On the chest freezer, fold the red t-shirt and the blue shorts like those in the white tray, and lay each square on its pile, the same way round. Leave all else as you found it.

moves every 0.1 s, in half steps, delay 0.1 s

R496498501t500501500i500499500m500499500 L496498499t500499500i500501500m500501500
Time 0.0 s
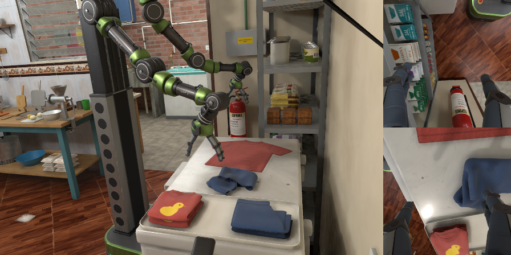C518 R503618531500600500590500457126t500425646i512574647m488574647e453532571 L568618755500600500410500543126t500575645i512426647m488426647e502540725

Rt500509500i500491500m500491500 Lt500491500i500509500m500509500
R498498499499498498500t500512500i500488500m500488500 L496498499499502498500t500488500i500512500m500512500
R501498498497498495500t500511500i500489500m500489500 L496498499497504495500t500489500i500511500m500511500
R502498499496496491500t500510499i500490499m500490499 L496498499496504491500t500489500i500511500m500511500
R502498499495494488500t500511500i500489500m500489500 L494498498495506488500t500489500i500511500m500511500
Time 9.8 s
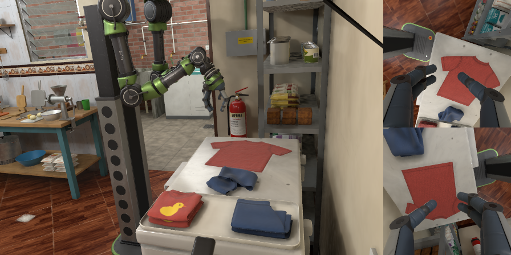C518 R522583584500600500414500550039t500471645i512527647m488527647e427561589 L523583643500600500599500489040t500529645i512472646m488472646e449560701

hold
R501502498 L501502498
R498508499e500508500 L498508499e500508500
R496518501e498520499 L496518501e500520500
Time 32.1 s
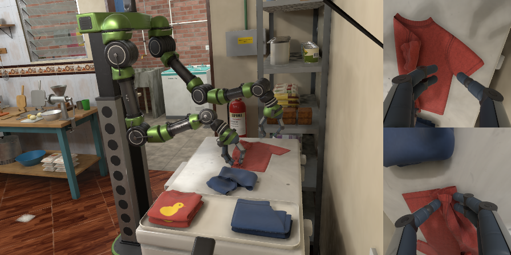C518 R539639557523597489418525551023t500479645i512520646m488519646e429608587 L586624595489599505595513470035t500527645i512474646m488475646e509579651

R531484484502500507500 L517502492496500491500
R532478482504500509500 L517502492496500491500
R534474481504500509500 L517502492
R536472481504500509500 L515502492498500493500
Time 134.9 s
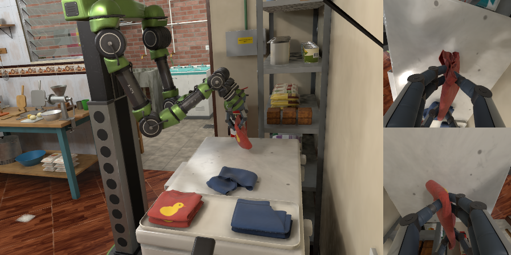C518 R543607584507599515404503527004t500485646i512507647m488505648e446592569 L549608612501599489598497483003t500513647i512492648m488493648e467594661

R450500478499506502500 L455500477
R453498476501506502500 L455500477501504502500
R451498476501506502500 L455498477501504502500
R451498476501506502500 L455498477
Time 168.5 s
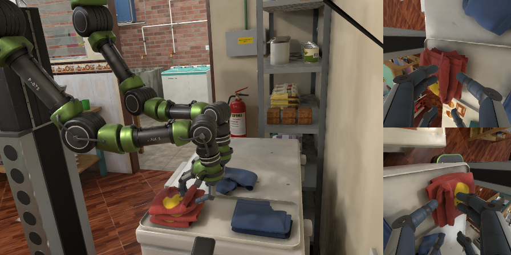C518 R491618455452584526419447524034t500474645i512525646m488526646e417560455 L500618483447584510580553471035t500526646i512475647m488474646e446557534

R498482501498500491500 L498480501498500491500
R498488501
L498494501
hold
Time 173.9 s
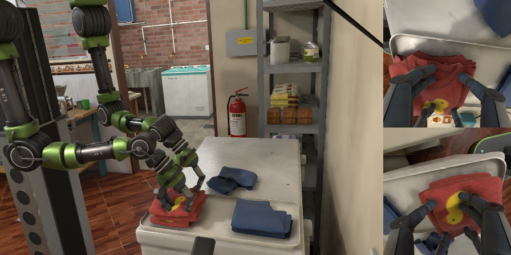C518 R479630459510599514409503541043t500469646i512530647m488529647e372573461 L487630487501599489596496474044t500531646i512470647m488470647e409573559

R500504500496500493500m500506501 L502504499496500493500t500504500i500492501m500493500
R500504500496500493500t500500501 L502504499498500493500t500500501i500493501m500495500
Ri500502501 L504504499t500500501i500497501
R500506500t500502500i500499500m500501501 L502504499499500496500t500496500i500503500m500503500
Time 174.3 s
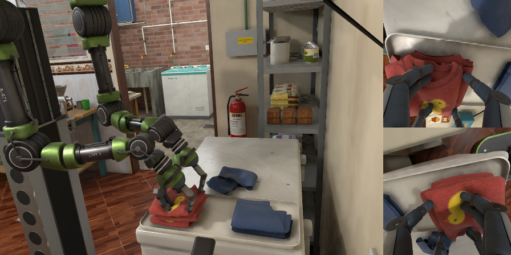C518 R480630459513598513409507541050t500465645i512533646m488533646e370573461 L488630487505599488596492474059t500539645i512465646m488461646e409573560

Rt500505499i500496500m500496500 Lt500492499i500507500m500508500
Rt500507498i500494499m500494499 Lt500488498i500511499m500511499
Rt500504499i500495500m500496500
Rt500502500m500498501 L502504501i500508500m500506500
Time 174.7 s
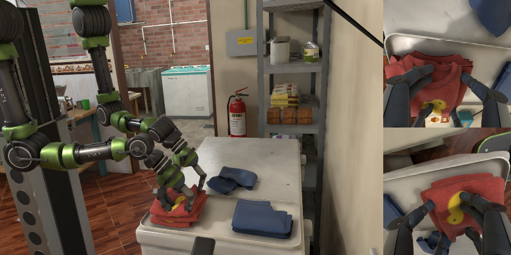C518 R480630459514598512409508541043t500469645i512530646m488529645e370573461 L488630486506599488596491474048t500532645i512468646m488466646e409573560

Ri500499501 Lt500498500m500504500
Lt500500501m500502501
R498502499 L499498502t500501501
R498496499 L499494502
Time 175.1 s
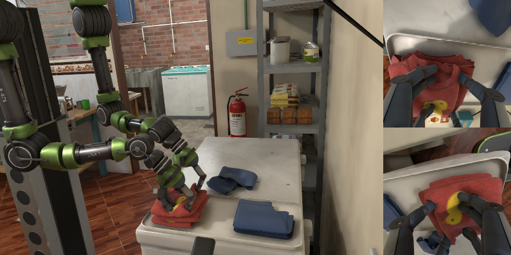C518 R480630459514598512409508541039t500471645i512528646m488527646e370573461 L488630486506599487596490474037t500527644i512474646m488472646e408573560

R498488499 L500486500
R498478499 L500476500
R498468499 L498466499i500501501
R498460501500500500500 L498460499499500502500
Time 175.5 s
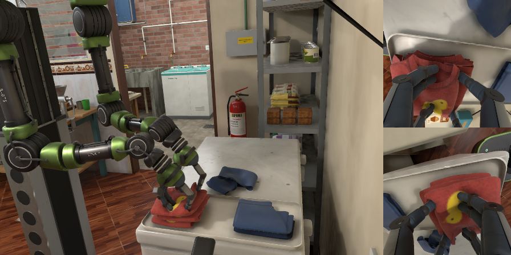C518 R480628459514598512409508541039t500471645i512527646m488528646e370574461 L489629486506599488596491474037t500528645i512476646m488472646e408573560

R498456501501500504500 L498456501500500506500
R499454502502500509500 L500454500502500509500t500506501i500491500m500495500
R500452500503500511500t500498500i500503500m500502500 L500452500503500511500t500509501i500488500m500492500
R502450501505500512500t500495500i500505500m500505500 L500450500505500512500
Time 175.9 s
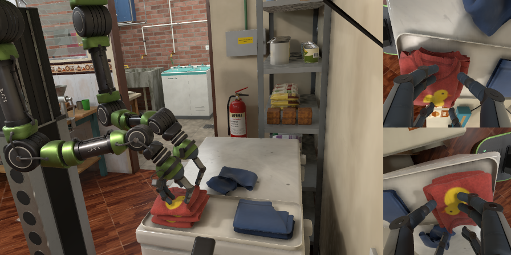C518 R480622459512598512409506541039t500471645i512527646m488528646e371573461 L489622486504599488596493474038t500529645i512475647m488472646e409573560

R500446500505500512500 L499446502504500514500
R500444500505500512500 L500444500505500512500
R500442500503500511500 L499444502505500512500
R498448499503500511500i500501500 L500448500503500511500
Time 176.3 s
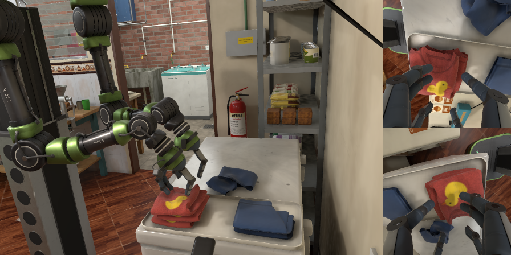C518 R480614459506599515409499541048t500467645i512532646m488532646e375573461 L489614486497599490597500474055t500537646i512465647m488465646e412573557

R499458502502500509500 L500458500502500509500
R498472501502500507500 L498470499
R499484502 L498484501501500502500
L498492501
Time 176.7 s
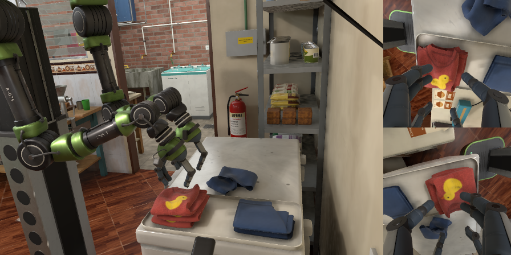C518 R480607459501599516409494541049t500466645i512532646m488532646e380573461 L489607486492599491596505474055t500537646i512464647m488464646e416572554

hold
hold
hold
R500504506t500502500i500498500m500498500 L499500502t500497500i500503500m500502500
R503510513498500499500t500510500i500489500m500489500 L501500504t500489500i500511500m500510500
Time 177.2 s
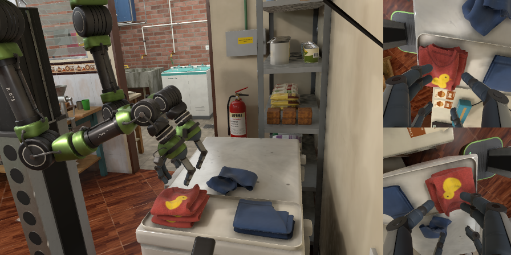C518 R480606459500599517409493541049t500466645i512532646m488532646e381573461 L489606486492599492596506474055t500537646i512464647m488464646e416572553

R506522524496498499500t500511500i500488500m500488500 L504500509t500493499i500505500m500505500
R509532536492498498500t500511500i500489500m500489500 L506500514t500497500m500502500
R512540541492498498500t500506499i500496499m500496499 L511500520499500498500t500497500i500504500m500505500
R513544543490500497500t500501500i500498500m500498500 L514500523t500489497i500509498m500508498
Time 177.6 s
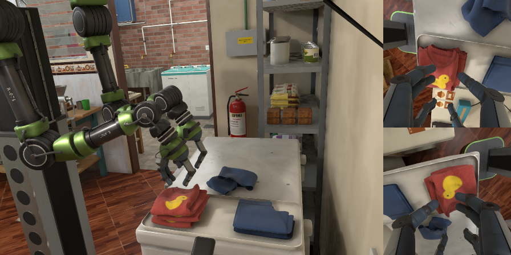C518 R481609462500599515409494541028t500476645i512522646m488522646e381573461 L489606487492599492596506474042t500529645i512471647m488470646e416572554

R510546538490500497500t500504499i500496499m500496499 L517500528499502496500t500497500i500503500m500503500
R508546531490498497500t500512496i500489497m500489497 L521498529t500494498i500504499m500504499
R506546522492498498500t500501500i500499500m500499500 L522498531499502496500t500503501i500499501m500500501
R503546513494498498500t500507498i500494499m500494499 L521498529499502496500
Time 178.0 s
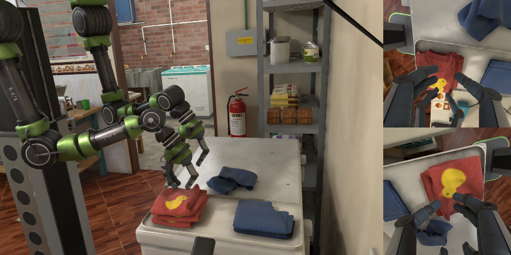C518 R483616468501600510409497541018t500482644i512517645m488517645e381573462 L492606491493599491596504473031t500524645i512476646m488475646e416572555

R500544506t500494503i500505502m500505502 L520500524499502496500
R499542504 L518500517499502496500
R498540501 L516500511499502496500
R498538501 L513500506499502498500
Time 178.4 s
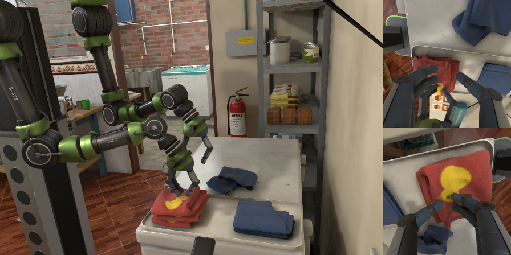C518 R484623469502600507408499540017t500482645i512517646m488517646e381573463 L496606495495599491596502472033t500526645i512475647m488475646e416572556

R498530501 L511500499
R498520501 L511498497498502499500
R498510501 L510498494
L510498494501502498500
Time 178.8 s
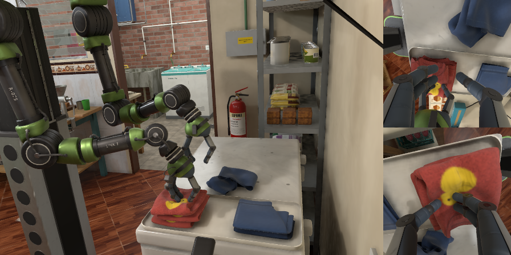C518 R484629470502600507408499540021t500480645i512518646m488518646e381573463 L498606495496599490596501471033t500526645i512475647m488475646e416572556

L510498494501502498500
L512500495
R498498499i500502501 L512500493500502500500
R498492499 L512500493500502500500
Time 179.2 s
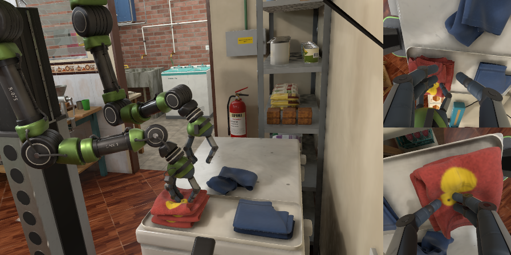C518 R484629470502600507408499540021t500480645i512518646m488518646e381573463 L500606494497599490595500470033t500526645i512475647m488475646e418572555

R498482499 L512498493
R498472501t500499500i500502501m500502501 L512498493500502500500
R498464501m500501500 L513498491
R498458499501502498500 L511498491500502500500
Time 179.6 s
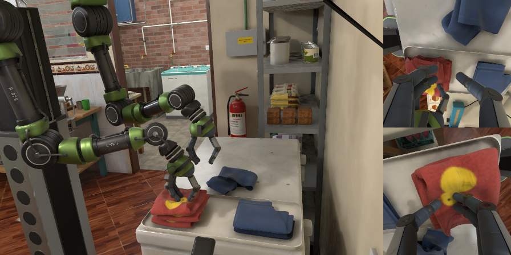C518 R484627469502600507408499540022t500480645i512519647m488519647e381573463 L503606493496599490595500469033t500526645i512475647m488475646e420571554

R497456497502506499500i500500499 L511498489
R494456492504510499500 L513498489500502500500
R492458485506512500500 L513498489
R489458478506514500500 L513498489498502499500
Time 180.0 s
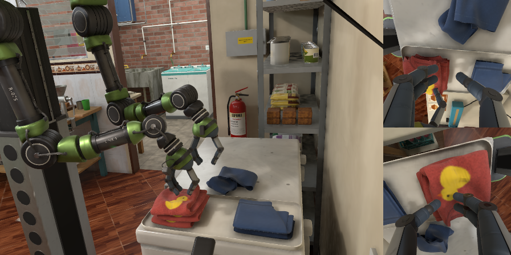C518 R484620469503600508409499542023t500479645i512519646m488519646e381573463 L505606491496599491595501468033t500526645i512475647m488475646e422570552

R488458470506514500500 L511500489499502498500
R483460464506514500500 L510498488
R480462459506514500500 L507498491501502498500
R480464459506514500500 L504498493500502500500
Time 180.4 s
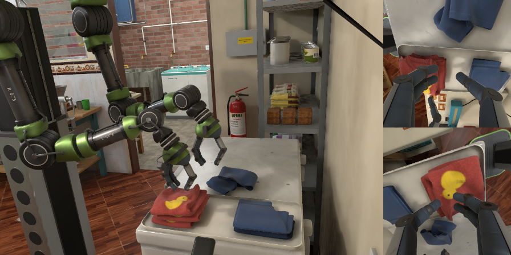C518 R482614465503599512413497549023t500479645i512519646m488519646e380573462 L508606490497599490595500467033t500526645i512475647m488475646e424570551

R483470464506510500500
R489480474504508501500 L501500496
R492488485502504501500
L500498500
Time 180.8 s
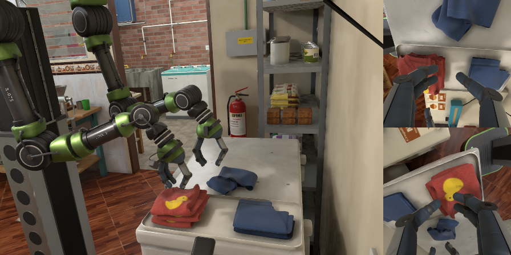C518 R479609459505599515416496554023t500479645i512519646m488519646e378573461 L508606488497599490594500467033t500526645i512475647m488475646e425569550

hold
hold
hold
hold
B501503500
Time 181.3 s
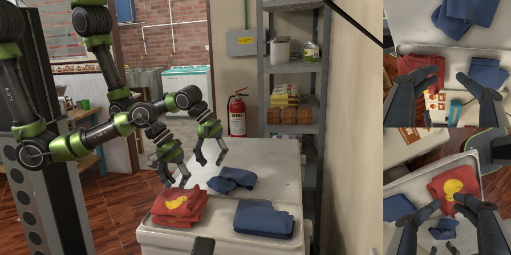C518 R479608458505599515417495555023t500479645i512519646m488519646e378573461 L508606488497599490594500467033t500526645i512475647m488475646e425569550

B503512500
R499500502 B505524500
B508537500
B510547500
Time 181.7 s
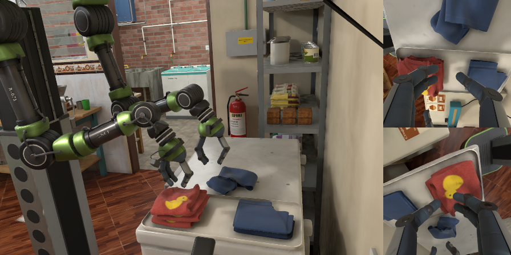C518 R482608462505599516417495555023t500479645i512519646m488519646e380573465 L511606492497600491594500466033t500526645i512475647m488475646e428569553

B512556500
B514562500
B515565500
B515565500
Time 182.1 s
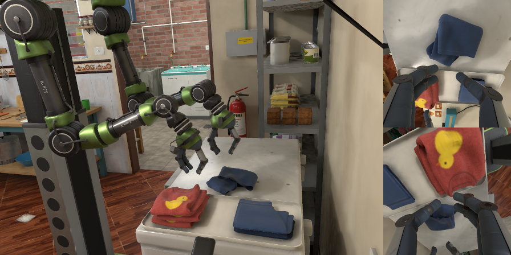C518 R495608484505599515417495555023t500479645i512519646m488519646e392573484 L524606515497599490594500467033t500526645i512475647m488475646e439569573

B514563500
B513558500
B511551500
B509541500
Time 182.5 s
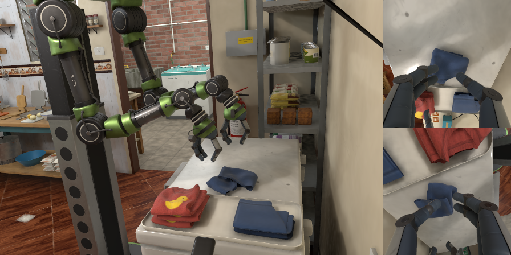C518 R508608507504599515417495555023t500479645i512519646m488519646e405573507 L537606537496599490594500466033t500526645i512475647m488475646e453569595

B506530500
B504517500
hold
hold
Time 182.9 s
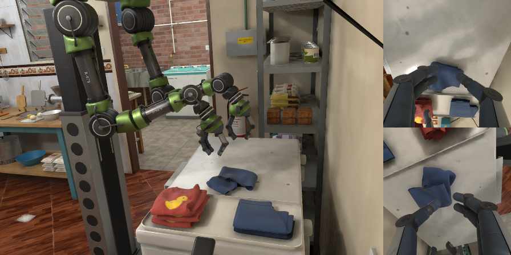C518 R514608517504599515417496555023t500479645i512519646m488519646e412573519 L543606547496599490594500466033t500526645i512475647m488475646e459569607

hold
hold
hold
hold
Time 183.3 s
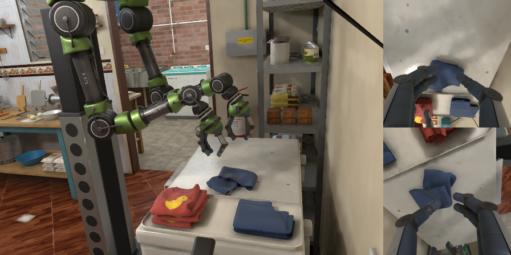C518 R513608515505599515417495555023t500479645i512519646m488519646e412573519 L542606545497599490594500466033t500526645i512475647m488475646e460569607

R499500502t500497500i500504500m500504500 L501500498t500499500i500502500m500501500
R497500497 L502502486t500495499i500505499m500504499
R492502492500502500500t500497500 L503506468t500499500i500502500m500501500
R489502487 L507510454501502498500t500495499i500505499m500505499
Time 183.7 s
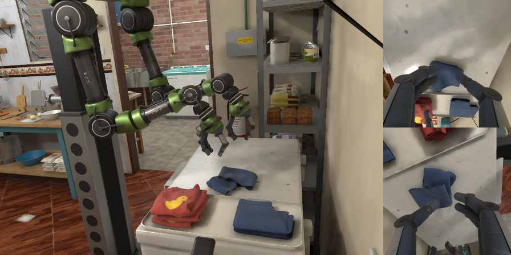C518 R513609516504599515417495555028t500477645i512522646m488522646e412573519 L543606545497599490594500466029t500523645i512477646m488477646e460569607

R488504482 L509516438t500502501i500499501m500499501
R487506480500504500500 L512522427501502496500
R488508478 L514528421
R486508477500504500500 L512532418501502496500i500498500m500499500
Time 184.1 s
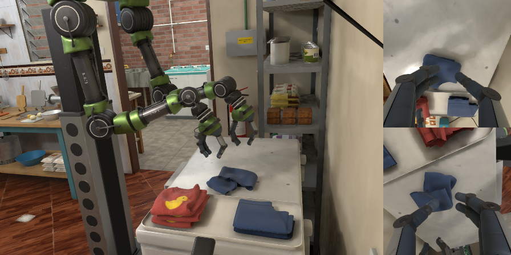C518 R512609513505599515418495556030t500476645i512523646m488523646e411573518 L545609535497600491594499466029t500524645i512478647m488477647e463567602

R484508475500504500500 L511534422
R484508475500504500500 L510536426501502496500
R484508477499504502500 L508540434
R484508477499504502500 L505542439499502496500
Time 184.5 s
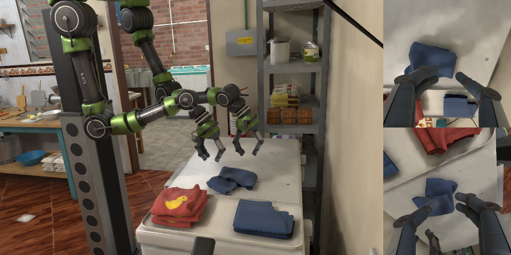C518 R510611508505599515419495558030t500476645i512523646m488523646e408573518 L547615522499600492594498465031t500525646i512476647m488477647e468563594

R486508477500504500500 L501544446
R486508477500504500500 L499544452499502496500
R484506475500504500500 L497546458
R484506475500504500500 L494552461501502498500
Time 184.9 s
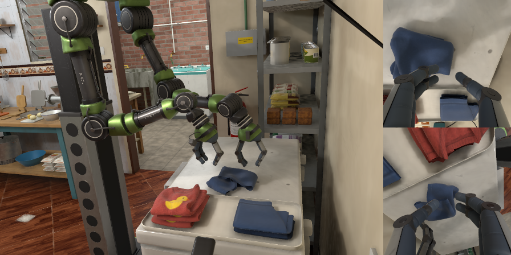C518 R507613504505599515420495560030t500476645i512523646m488523646e407573518 L548623513500600492593497464031t500525646i512476647m488477647e471559588

R484508475500504500500 L493558467
R484508475500504500500 L494560471
R484508477499504502500 L493558479
R486508477499504502500 L494552486
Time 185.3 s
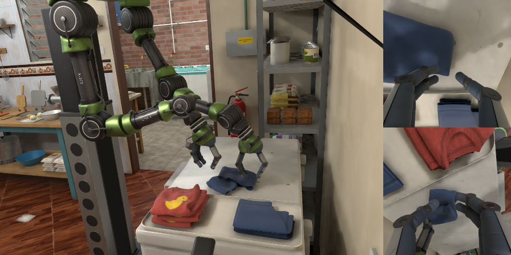C518 R505614500505599515422494562030t500476645i512523646m488523646e405573518 L547632507501600492593497463031t500525646i512476647m488477647e474555582

R486508477499504502500 L495546495
R486508477500504500500 L498538499
R487506480500504500500 L499528502
R490504485 L499520504
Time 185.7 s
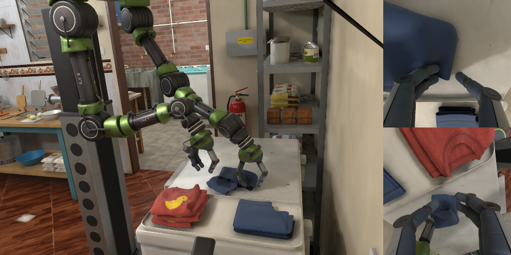C518 R503615496504599515423494564030t500476645i512523646m488523646e404573519 L547640506501600492593496463031t500525646i512476647m488477647e477551577

R493502490 L497512503
R493502494498502499500 L497508503
L497506503
hold
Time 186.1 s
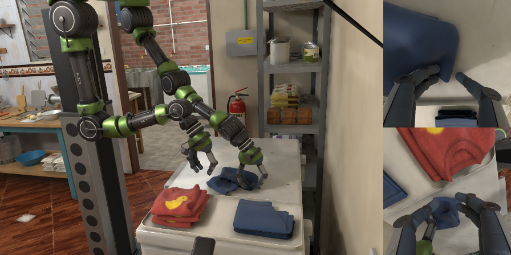C518 R502616494505599515424494564030t500476645i512523646m488523646e403573519 L547642506501600492593496463030t500525646i512478646m488477647e479549576

hold
Li500497501
hold
Li500496502
hold
L496504505t500495500i500502501m500505500
L495506505i500503501
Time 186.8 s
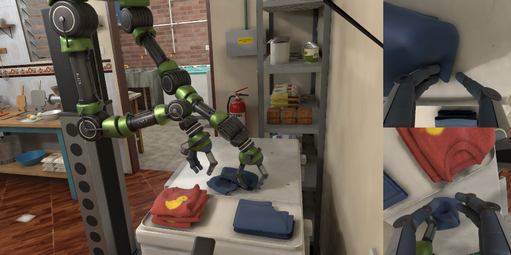C518 R502616494505599515424494565030t500476645i512523646m488523646e403573519 L547642505501600492593496463030t500525646i512478646m488477647e479548575

L492506506t500495500i500503501m500505500
L492504506t500495500i500503501m500505500
L492504506t500495500i500503501m500505500
L492504506t500495500i500503501m500505500
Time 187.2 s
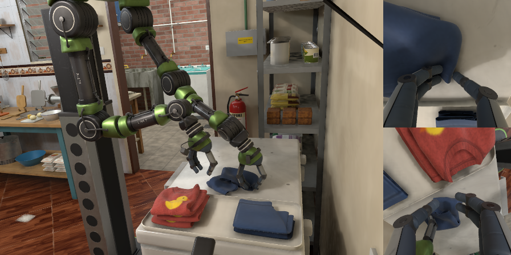C518 R502616494505599515424494565030t500476645i512523646m488523646e403573519 L546642506501600492593496463018t500518646i512484646m488483646e479549575

L492504506t500495500i500503501m500505500
L490504506t500495500i500503501m500505500
L492504506t500495500i500502501m500505500
L492504506t500495500i500503501m500505500
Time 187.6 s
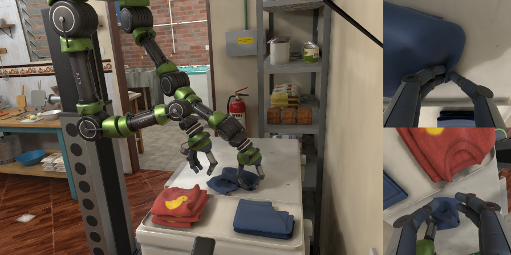C518 R502616494505599515424494565030t500476645i512523646m488523646e403573519 L545642506501600492593496463007t500513646i512489645m488489646e478550576

L492504506t500495500i500502501m500505500
L492504506t500494500i500502501m500505500
L492504506t500494499i500503501m500505500
Lt500495499m500505500
